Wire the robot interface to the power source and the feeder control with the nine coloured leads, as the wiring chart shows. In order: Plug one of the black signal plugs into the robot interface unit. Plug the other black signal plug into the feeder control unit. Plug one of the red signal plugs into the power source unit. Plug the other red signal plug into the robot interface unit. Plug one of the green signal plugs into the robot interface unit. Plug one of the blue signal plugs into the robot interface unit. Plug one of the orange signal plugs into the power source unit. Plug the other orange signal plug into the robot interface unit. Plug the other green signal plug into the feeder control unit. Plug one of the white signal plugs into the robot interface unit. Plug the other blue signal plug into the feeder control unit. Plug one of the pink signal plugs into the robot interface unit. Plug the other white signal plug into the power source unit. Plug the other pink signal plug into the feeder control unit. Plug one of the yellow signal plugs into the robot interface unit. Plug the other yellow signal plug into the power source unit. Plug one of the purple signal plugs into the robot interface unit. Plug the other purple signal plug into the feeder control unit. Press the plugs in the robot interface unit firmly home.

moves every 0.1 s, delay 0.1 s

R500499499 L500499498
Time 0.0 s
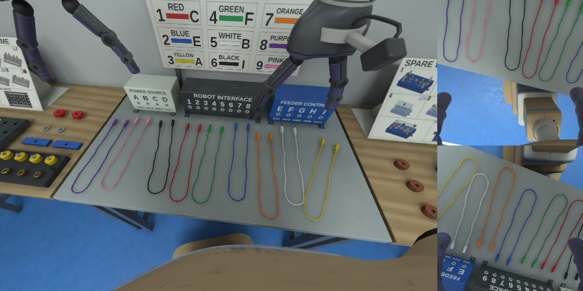C554 R535548309500600500402500482126t500426646i500574647e586475284 L444538323500600500598500518126t500575646i500426647e436479266

hold
hold
R499499498
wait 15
R500501499e499505505 L499502498
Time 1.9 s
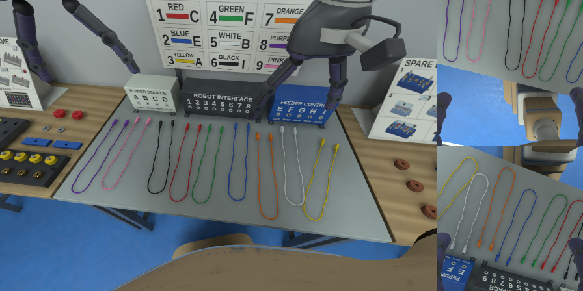C554 R535548309500600500402500482126t500426646i500574647e586475284 L444538323500600500598500518126t500575646i500426647e437479266

R500506499e500514511 L499507498e497504496
R500513499e500525516 L499514499e495509493
R499520498e499532519 L499520498e495514493
R499526498e499535519 L500526498e493518496
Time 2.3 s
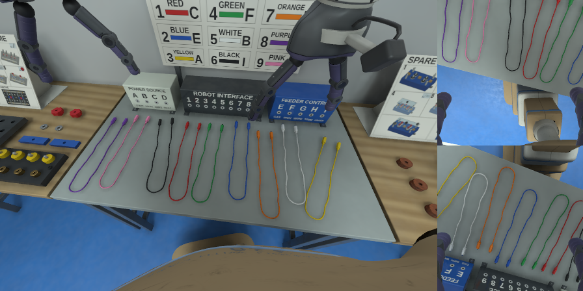C554 R535549309500600500402500482126t500426646i500574647e586476287 L444539322500600499598500518126t500575646i500426647e435476264

R500526499e499531513 L500526498e494519497
R500523499e499526507 L500523499e496520498
R500521498e498523503 L499521498e498520499
R499520498e498521502 L499519498e499520499
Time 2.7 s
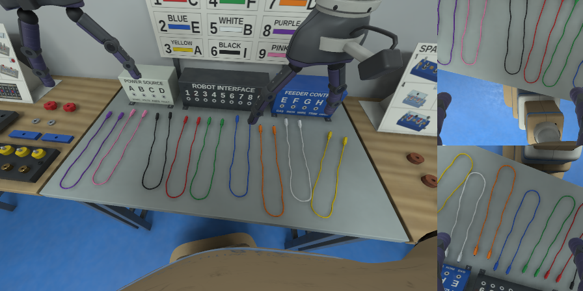C554 R535550308500600500402500482126t500426646i500574647e587480292 L444541322500600500598500518126t500575646i500426647e433474261

R499520498e499522502 L499520499e499520499
R500520498e499522502 L500520499e500521499
R500520499e499523502 L500521498e500521500
R500520499e499522502 L500520498e500521499
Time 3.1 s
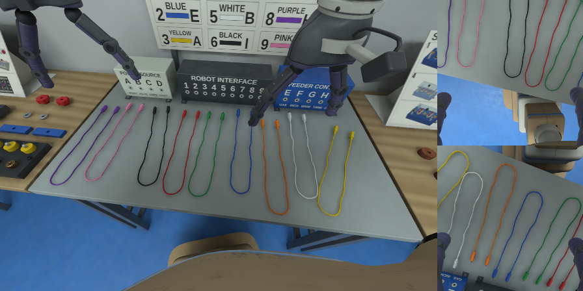C554 R535550307500600500402500482126t500426646i500574647e587480291 L444540321500600500598500518126t500575646i500426647e433473259

R499519498e499521501 L499519499e500520499
R499515498e498520499 L500515498e503521499
R500508498e498513499 L500507498e503515500
hold
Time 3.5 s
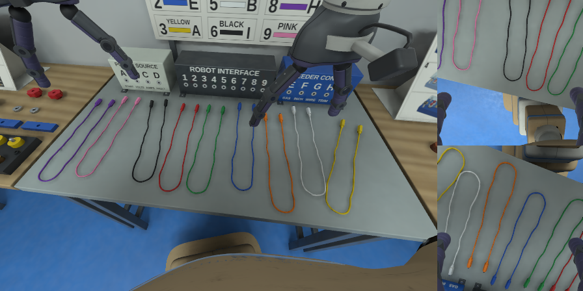C554 R535548306500600500402500482126t500426646i500574647e587479290 L445539319500600500598500518126t500575646i500426647e433472257

hold
hold
hold
hold
R499499499 B502502501
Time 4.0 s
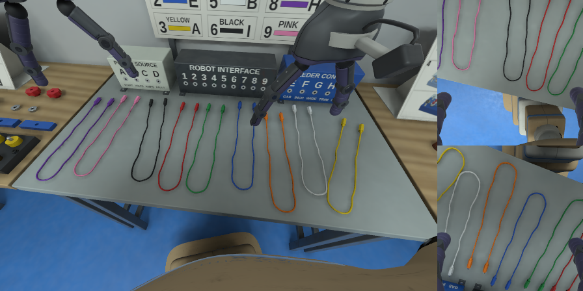C554 R535548305500600500402500482126t500426646i500574647e587480290 L445538319500600500598500518126t500575646i500426647e433473256

B508509506
B517519512
B526529518
B532536523
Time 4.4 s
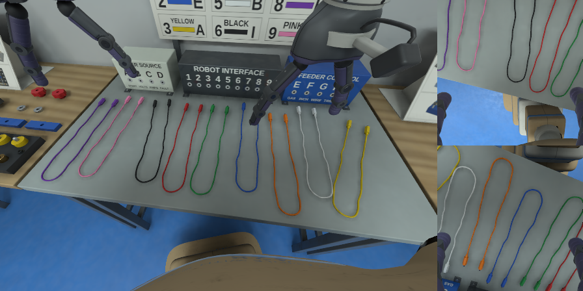C553 R534548306499600500402499482126t500426646i500574647e585480291 L444538319499600500598501518126t500575646i500426647e432473258

B537542527
B541547530
B542549531
B541548530
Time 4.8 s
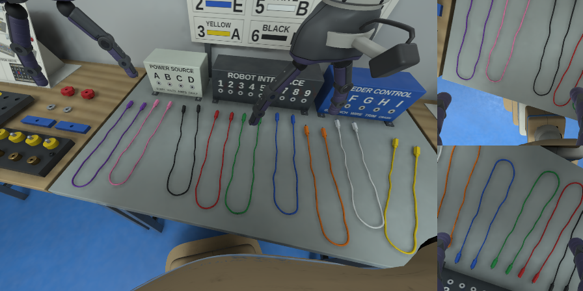C554 R535548306500600500402500482126t500426646i500574647e587480290 L444538319500600500598500518126t500575646i500426647e433473257

B538543527
B533537524
B526530519
B518521513
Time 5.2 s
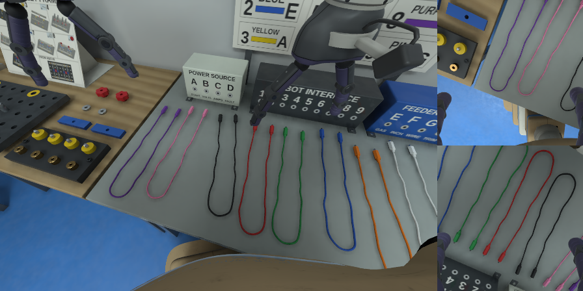C554 R535548305500600500402500482126t500426646i500574647e588480289 L445538319500600500598500518126t500575646i500426647e434473256

B509510506
hold
hold
hold
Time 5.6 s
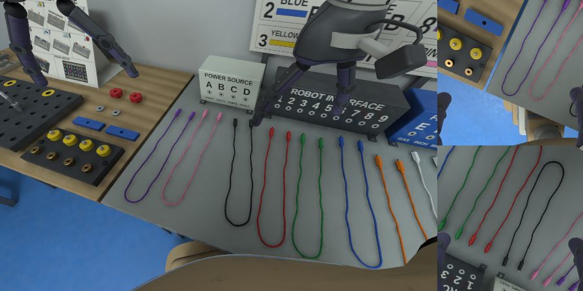C554 R536548305500600500402500482126t500426646i500574647e588480289 L445538319500600500598500518126t500575646i500426647e434473256

hold
hold
hold
hold
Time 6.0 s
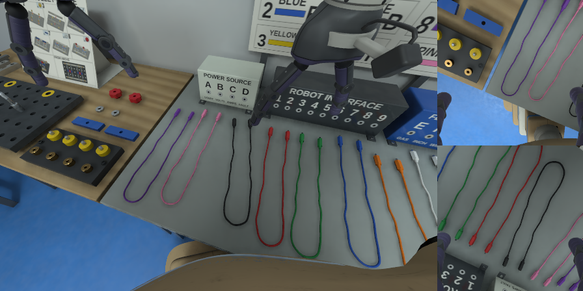C554 R535548306500600500402500482126t500426646i500574647e587480290 L445538319500600500598500518126t500575646i500426647e434473256

R498510511500502500500t500509500i500491500e496501503 L490508489t500491500i500510500
R496521524500504500500t500512500i500488500e491502506 L479517481500498500500t500488500i500512500e466500497
R493529533500506500500t500511500i500489500e488509515 L478517482500486500500t500489500i500511500e462506504
R493533537501507500500t500508499i500490499 L484512487500472500500t500492500i500511500e470510508
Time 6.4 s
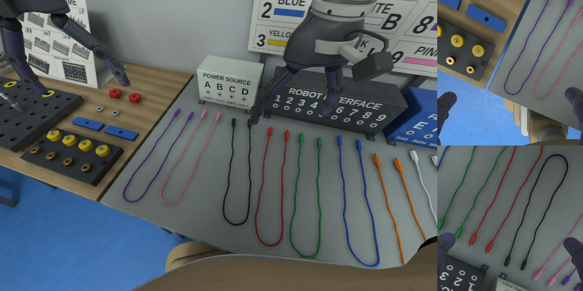C554 R534553310500600499401500485115t500434647i500566647e585481291 L441542316500600500598500519115t500566646i500435647e426472255

R494536540501507500500t500506500i500489500 L490508490500463500500t500494500i500511500
R494535540501507500500t500505500i500489500 L492506491499461500500t500495500i500511500
R494536540502507501500t500506500i500488500 L493505491499460500500t500494500i500511500
R494536539502507501500t500507500i500489496 L493506491499461500500t500493499i500511496e488505503
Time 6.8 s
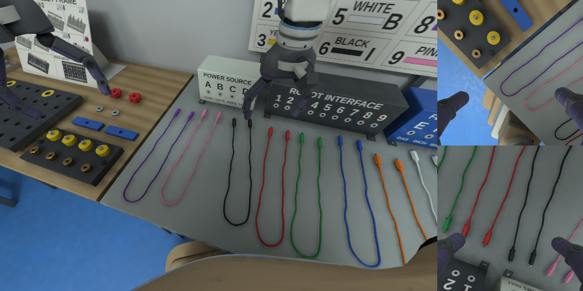C554 R532567327501600498400500495093t500443646i500553647e578488300 L435546311501600500579499562093t500557646i500448647e415475256

R494536540501507500500t500508500i500489492 L493506491500460501500t500492499i500511492e487505501
R494536540501507500500t500508500i500487485 L492506492500460501500t500492500i500513485e490503499
R495535533502506500500t500508497i500488487 L492506492500460500500t500492497i500512487e490503499
R497530523502504500500t500508494i500489492 L493506492500460500500t500492494i500511492e488505500
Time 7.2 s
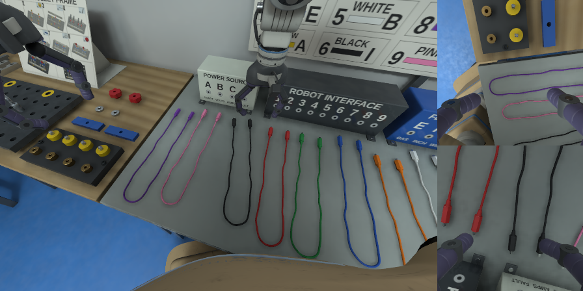C554 R529583343500600498400500504068t500452646i500537639e569499308 L432549308500600500533500595068t500548646i500463639e409477256

R499518511t500508491i500490498 L493506491500460500500t500492491i500510497e490504499
R500506503t500512487i500494499 L493506491499461500500t500488488i500506500e491503498
Rt500511490i500495500 L492505492500461500500t500489490i500505500e490505500
Rt500508494i500495500 L493505492500460500500t500492494i500505500e488508502
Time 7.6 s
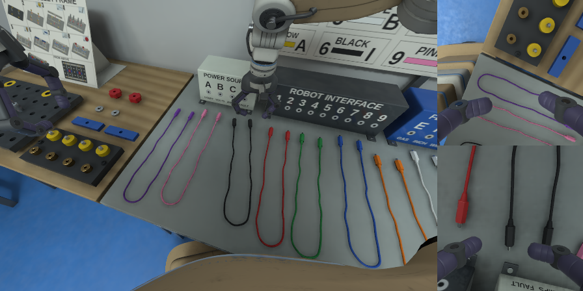C554 R528591349501600499400501508043t500465636i500524631e565505311 L429552305500600500476500597043t500535636i500476631e404479254

R500499499t500505498 L492506492500459500500t500495498e490506500
Rt500505499 L493506492500460500500t500495500e491505499
Rt500505500 L493506492500460500500t500495500e493502496
Rt500504500i500498499 L493506492500460500500t500496499i500502499e493502496
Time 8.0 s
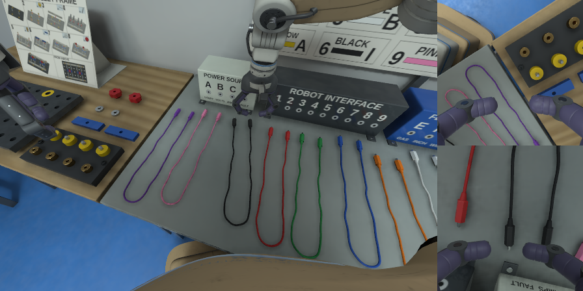C554 R528591350500600500400500508029t500474630i500520631e566505311 L426555302500600500427500568029t500526630i500480631e399481253

Rt500506498i500493496 L493505492500461500500t500494497i500508496e492504498
Rt500500499i500498499 L493505492500461500500t500500499i500502499e490507500
Rt500504498i500494497 L493506492500461500500t500496498i500507497e489508501
Rt500501501i500504502 L493505493500463500500t500499502i500496502e490508501
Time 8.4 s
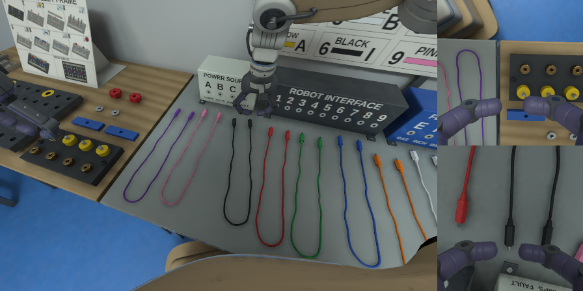C554 R528591350500600500400500508019t500480629i500515629e566505311 L422558300500600500402500517019t500520628i500485628e395482251

L496503495500476500500e495505501
L499500497500490500500
hold
hold
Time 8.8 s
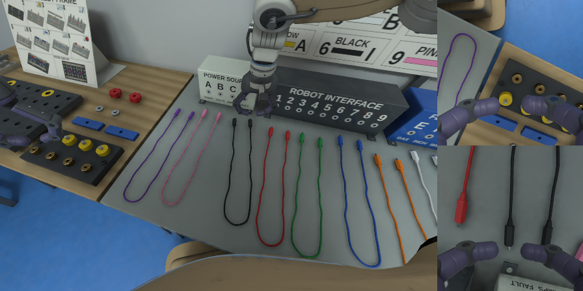C554 R528591350500600500400500508021t500481630i500518630e566505311 L420560298500600500402500482021t500519630i500482630e392484250

L501499499
hold
hold
R501498498 L501498498
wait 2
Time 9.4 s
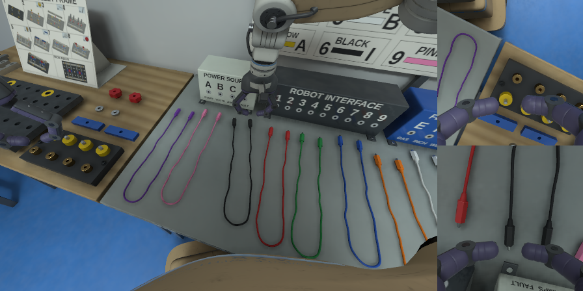C554 R528591349500600500400500508022t500481630i500519630e566505311 L420559298500600500402500482022t500519630i500481630e392484250

hold
R501514499
R502528499
R502531500
R501523499
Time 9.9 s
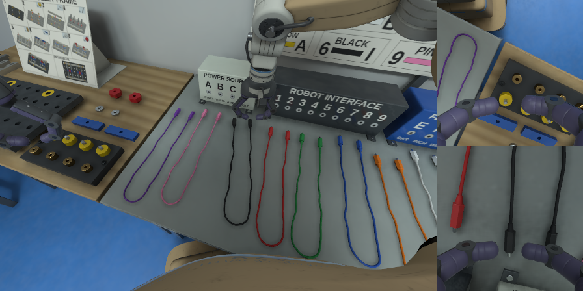C554 R528596349501600499400501508022t500481630i500519630e566508313 L420559298500600500402500482022t500519630i500481630e392484250

R501512498
R501504498
hold
hold
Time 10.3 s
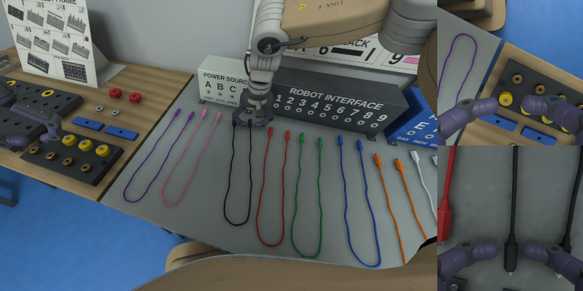C554 R529603349500600500400501508022t500481630i500519630e566512315 L420559298500600500402500482022t500519630i500481630e392484250

Rt500505500i500495500
hold
Rt500505500i500495500
Rt500503500i500495500
Rt500502500i500495500
